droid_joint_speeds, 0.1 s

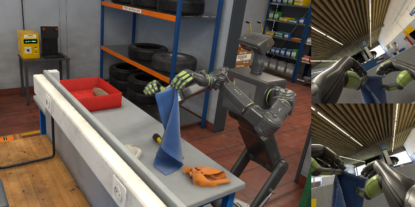R joints 57 23 -43 85 50 -6 49, 652 -5 1216, 40 91 -12, 66 -19 73, 40, tips 15 19 124, 21 74 125, 4 75 125, -12 75 122, -27 77 109. L joints 84 28 -63 110 8 -74 70, 603 41 1263, 80 -18 -57, -58 1 -82, 0, tips 16 -44 122, 21 -59 126, 4 -57 125, -13 -52 122, -28 -54 109. Torso joints 430. Base. Camera 1393 1080 1670, -52 -78 -36, -84 53 8

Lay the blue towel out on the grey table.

[0.01, -0.01, -0.02, -0.03, 0.01, 0.02, 0.00, 0.61, -0.002, 0.021, 0.000, -0.001, -0.026, 0.000, 0.000, -0.034, 0.000, 0.000, -0.033, -0.010, 0.000, -0.033, 0.000, 0.00, 0.00, 0.00, 0.00, 0.00, 0.00, 0.00, 1.00, 0.000, 0.000, 0.000, 0.000, 0.000, 0.000, 0.000, 0.000, 0.000, 0.000, 0.000, 0.000, 0.000, 0.000, 0.000, 0.000, 0.000, 0.000, 0.00]
